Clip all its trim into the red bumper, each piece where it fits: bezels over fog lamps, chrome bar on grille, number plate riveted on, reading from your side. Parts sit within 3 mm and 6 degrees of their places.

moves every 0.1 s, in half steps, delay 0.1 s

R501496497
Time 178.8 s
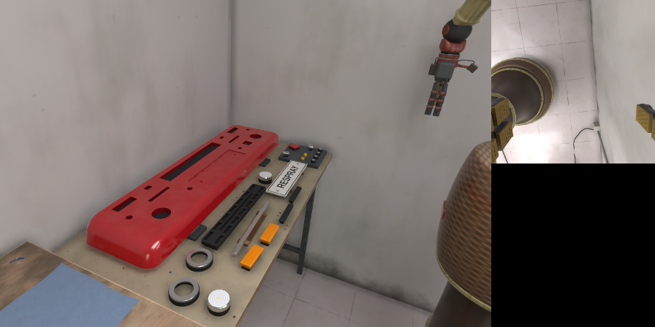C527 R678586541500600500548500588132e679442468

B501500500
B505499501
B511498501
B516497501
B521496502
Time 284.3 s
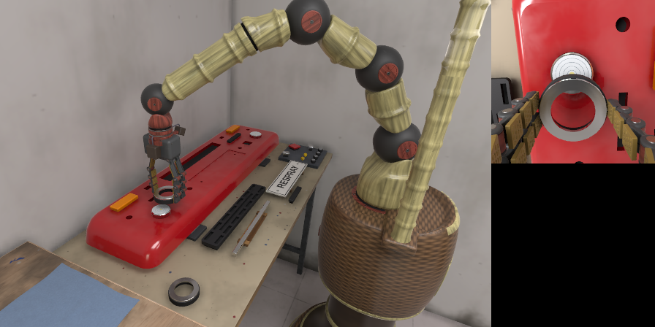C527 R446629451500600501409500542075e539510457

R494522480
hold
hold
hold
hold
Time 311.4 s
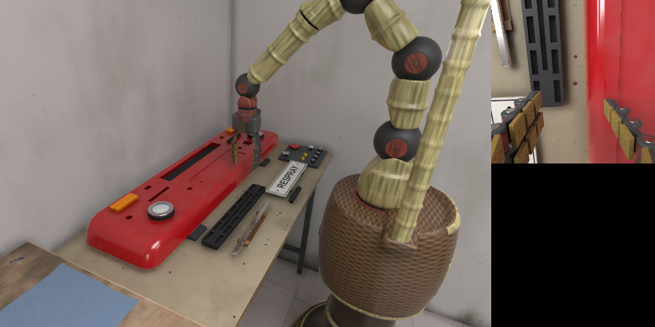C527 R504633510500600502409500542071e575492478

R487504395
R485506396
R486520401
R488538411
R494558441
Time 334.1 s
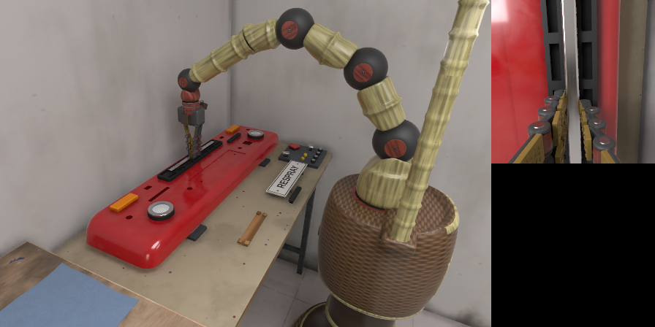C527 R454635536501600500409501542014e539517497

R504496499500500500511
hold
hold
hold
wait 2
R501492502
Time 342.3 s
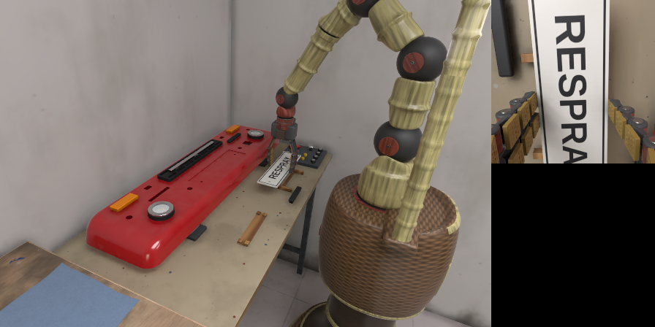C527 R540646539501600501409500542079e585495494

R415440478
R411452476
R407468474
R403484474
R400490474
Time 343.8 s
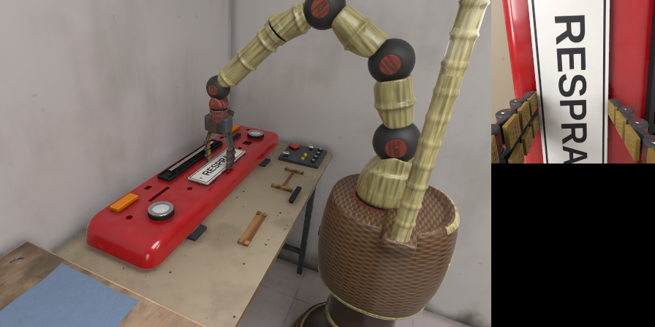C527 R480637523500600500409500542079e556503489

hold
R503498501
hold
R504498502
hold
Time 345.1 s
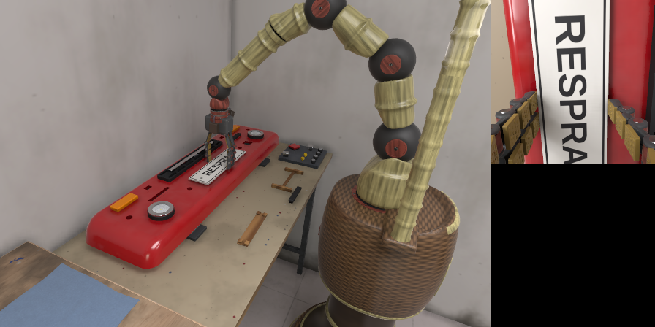C527 R481638523500600500409500542079e556503489

R501508502
R503506501
R503496501
hold
hold
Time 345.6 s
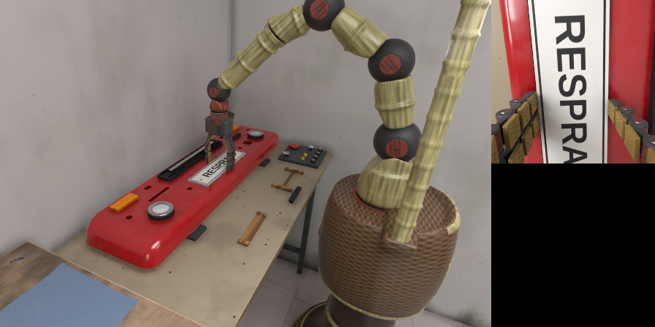C527 R481639524500600500409500542079e555504490

hold
hold
hold
R504496499500500500511
hold
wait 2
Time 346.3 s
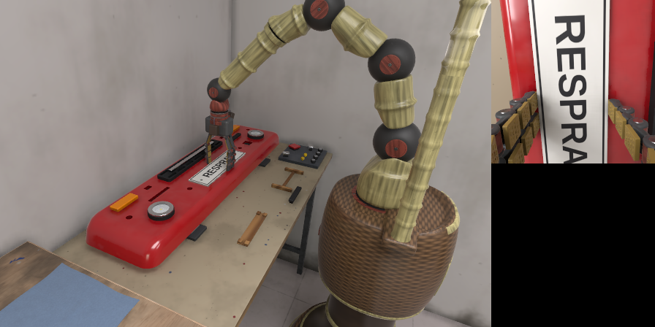C527 R481639523500600501409500542082e556504489

hold
hold
R501494502
R501480502
R503470501
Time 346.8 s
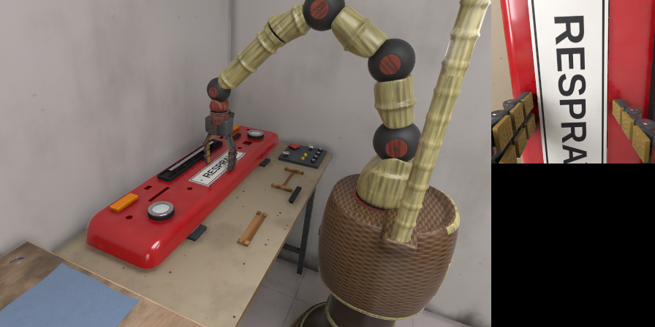C527 R481638523500600500409500542090e556503489

R503476501
hold
hold
R503498501
R506492501500500500460
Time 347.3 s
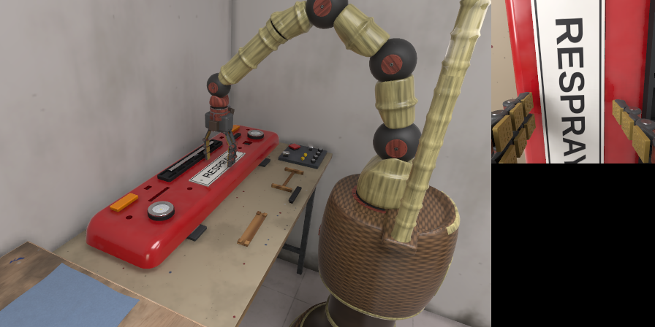C527 R481635523500600500409500542090e557502489

R512478499500500500460
R527470496500500500460
R556478491
R582494485
R600508483500500500460
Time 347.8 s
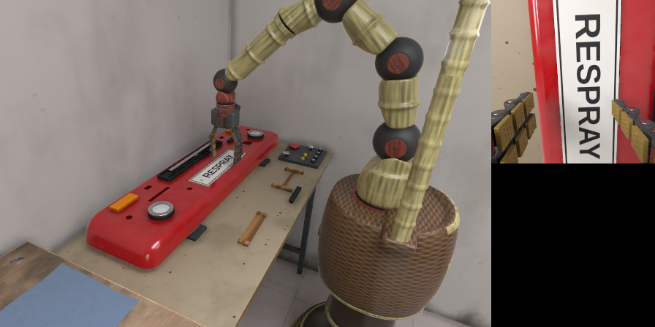C527 R491632521500600501409500542082e566497486

R601512482500500500460
R601516482499500498460
R600518483
R600522483
R600526483
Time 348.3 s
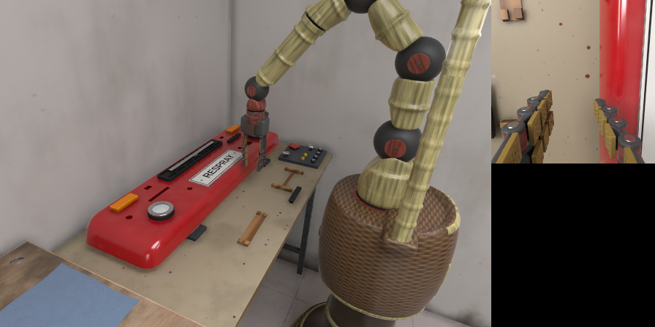C527 R518637517500600500409499542038e581491482

R599530481
R599532481
R596532481
R594534482
R586536485
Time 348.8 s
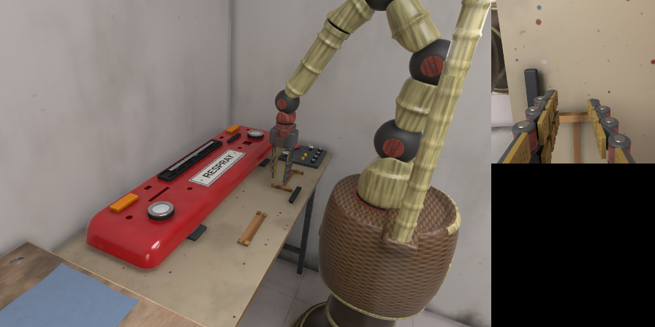C527 R541645512500600500409500542034e589490479

R571536488
R548534492
R525528495
R511514498
R504502499500500500500
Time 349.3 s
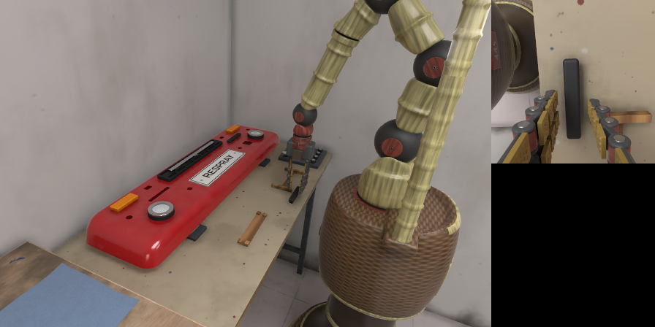C527 R554655510500600500409500542034e591492481

hold
hold
hold
hold
R500498500
hold
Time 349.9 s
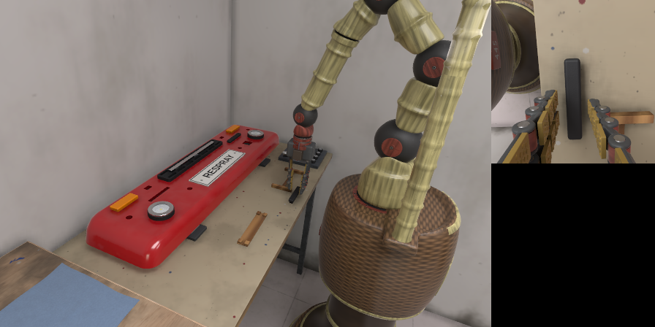C527 R554654510500600500409500542034e591492481

hold
R502504499
R502510499
R502516499
R503518501
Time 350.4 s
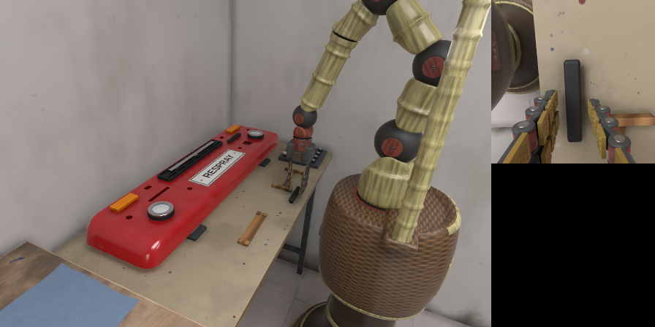C527 R554656510500600500409500542034e589493482

R503516501
R503512501
hold
R502500499
hold
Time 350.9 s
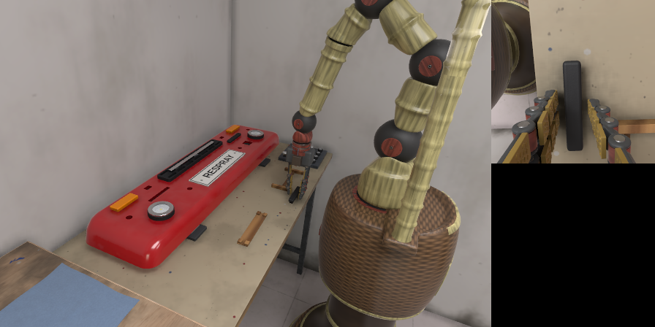C527 R554660510500600500409500542034e587495484

hold
R503496501500500500466
hold
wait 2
R500498500
hold
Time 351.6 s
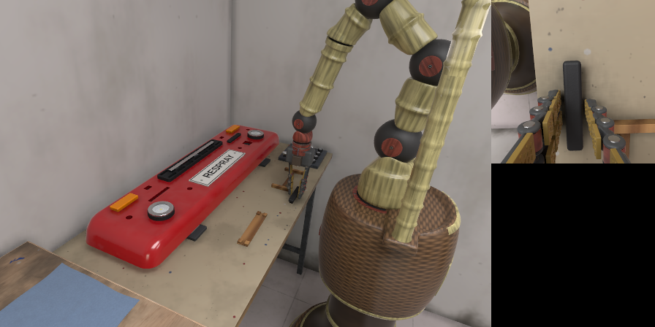C527 R554660510500600500409500542023e587495484

hold
hold
hold
hold
R502494499
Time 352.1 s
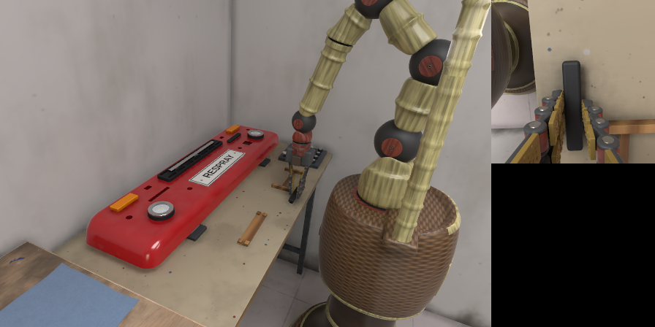C527 R554660510500600500409500542019e587495484

R499478498
R493460497
R466450489
R438450480
R413456472
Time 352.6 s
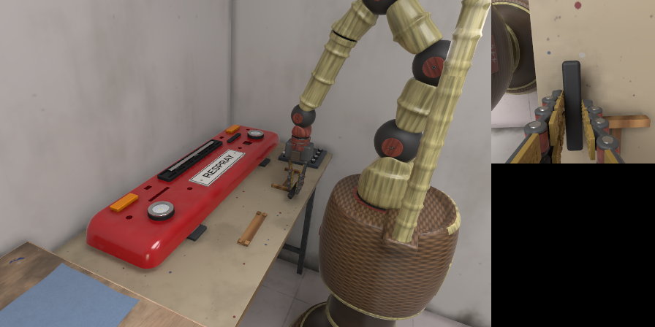C527 R551653509500600501409500542018e590492480

R404462469
R400466467
R399466469
R401466468
R401466468
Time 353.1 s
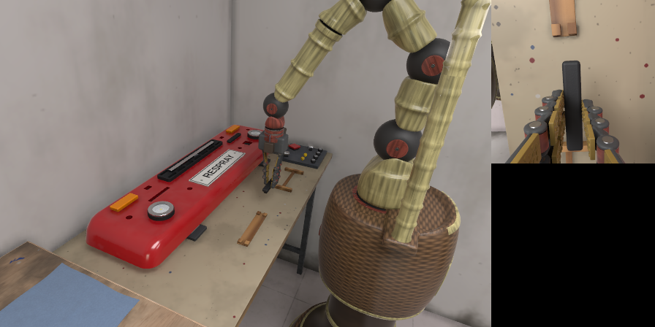C527 R523643500501600501409500542018e581491475

R403466467
R401466468
R401468468
R401470468
R401474468
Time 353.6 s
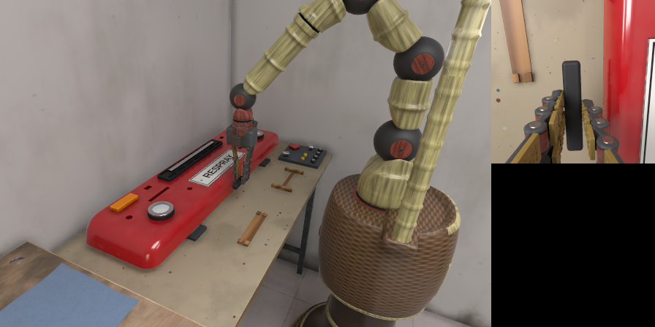C527 R497634491501600501409501542018e569494473

R399480469
R399488469
R398492468
R400492467
R400494467
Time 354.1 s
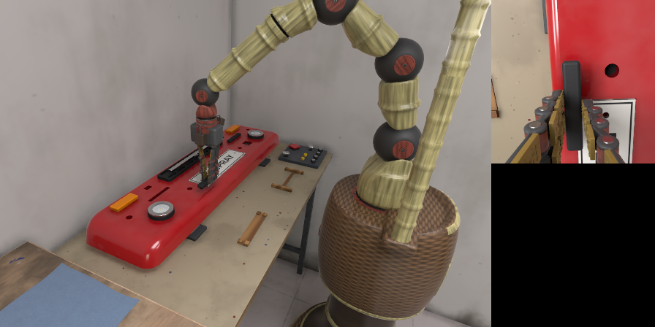C527 R469631482501600500409501542018e552502470

R400494467
R401494468
R408496471
R418502476
R443512483
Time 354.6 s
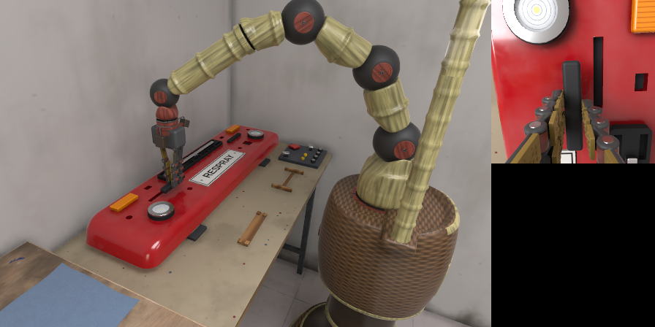C527 R442631473501600500409501542018e534515467

R469518490
R491512497
hold
hold
R503496501
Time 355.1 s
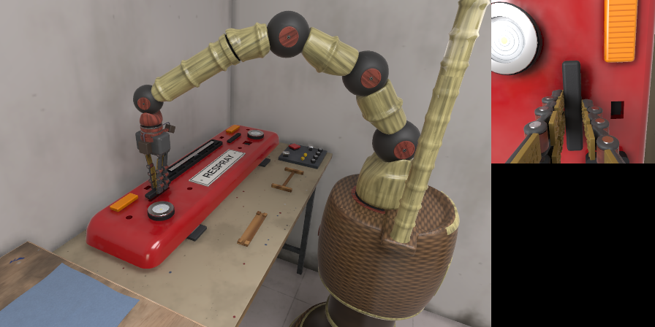C527 R436634471500600500409500542018e531518467

hold
R501500502
R503502501498502501500
R504504502
R504506502
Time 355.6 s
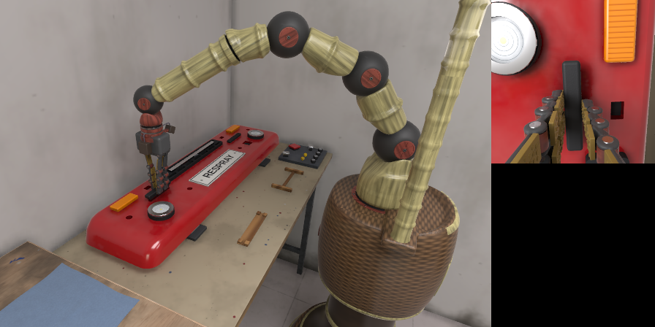C527 R436635471500600500409500542018e531519467

R503508501
R503508501
R503508501
R503512501
R503508501
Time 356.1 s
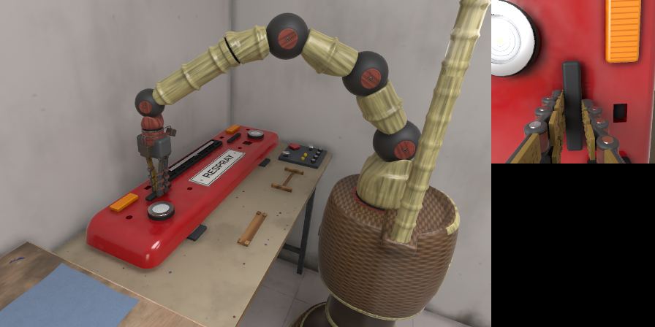C527 R436638471500600500410500543018e530520467

R503514501
R503518501
R503524501
R503528501
R500532500
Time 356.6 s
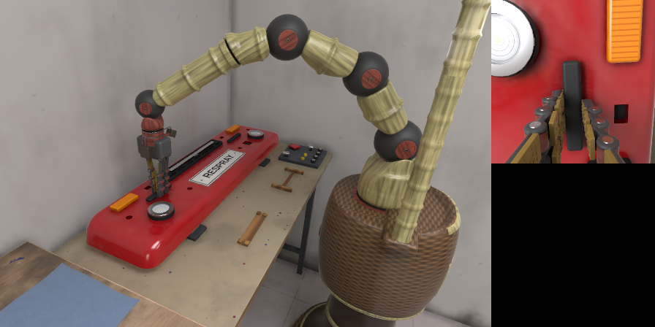C527 R436638471500600500410500543018e529521467

R500536500
R502542499
R502546499
R500500500500500500500
hold
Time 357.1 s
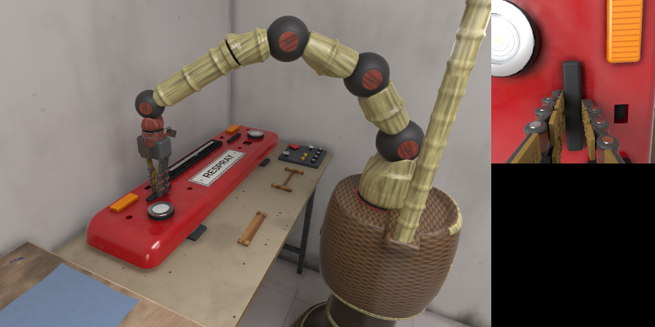C527 R436638471500600500410500543018e528522467

hold
hold
hold
hold
R500494500
R500492500
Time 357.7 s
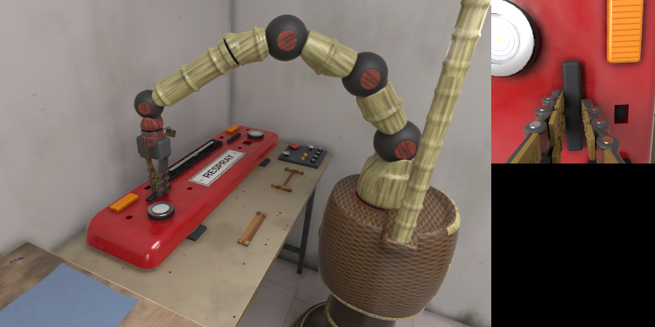C527 R436638471501600500410501543018e529521467

R500490500
hold
hold
R504494499500500500500
hold
hold
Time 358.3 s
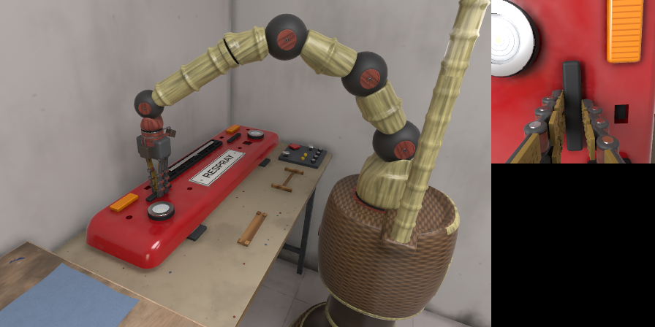C527 R436638471500600500410501543018e530520467

hold
R503496501
hold
hold
hold
R503496501500500500511
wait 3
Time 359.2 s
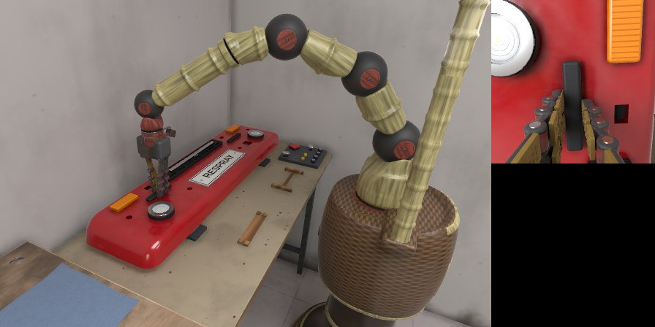C527 R436638471500600500410501543018e530520467

hold
hold
R504490502
R505472504
R514456510499500503500
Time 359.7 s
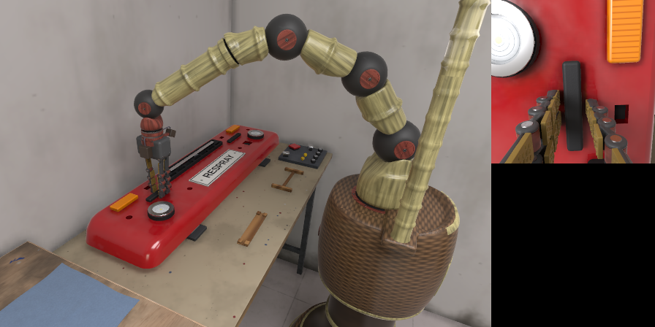C527 R436638471501600500410501543030e530520467

R540462531
R568478553
R583490569
R587496571
R589500570
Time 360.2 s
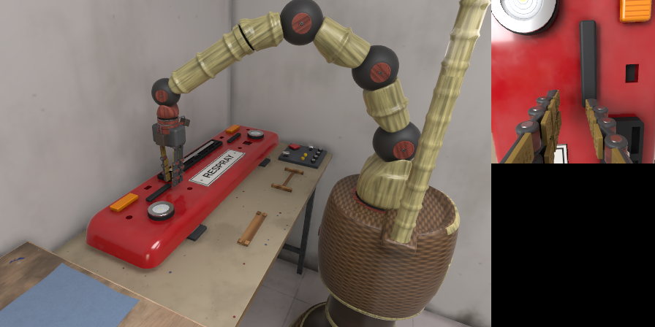C527 R448631481499600499410499543030e540510471

R588500568
R589500570
R587500571
R588500573
R587500571
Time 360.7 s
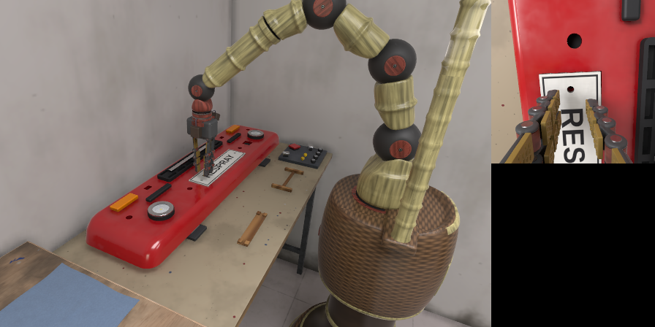C527 R471632500499600499410499543030e554501479

R589500570
R589500570
R587500571
R589502570
R589502570
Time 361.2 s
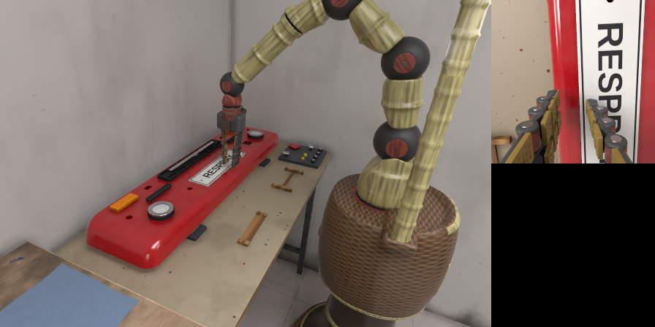C527 R494633519499600499409499543030e567496485

R587500571
R587502571
R587504571
R589508570
R587510571503500498500
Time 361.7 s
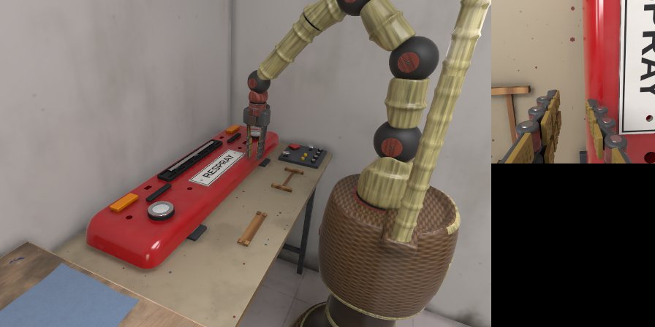C527 R517634538499600499409499542030e578494491

R586514570
R584518571
R586520570
R586520570
R585520568
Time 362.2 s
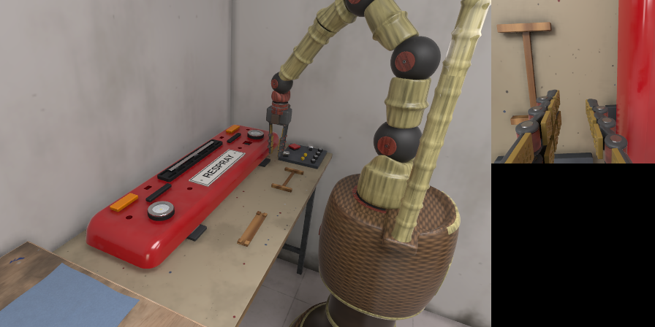C527 R542640558499600500409500542030e587495502

R585518568
R585518568
R583520569
R576522565
R566522554
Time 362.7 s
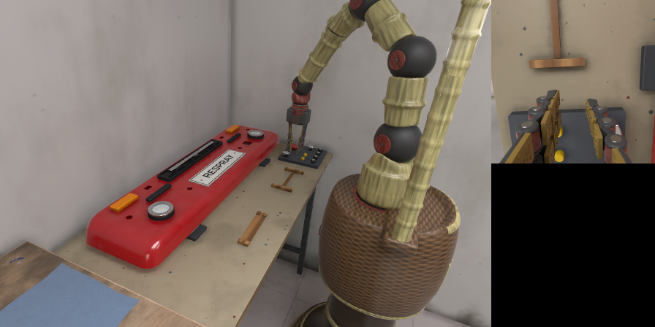C527 R562645575499600500409500542030e592498511

R545526537
R525526519
R510516508
hold
hold
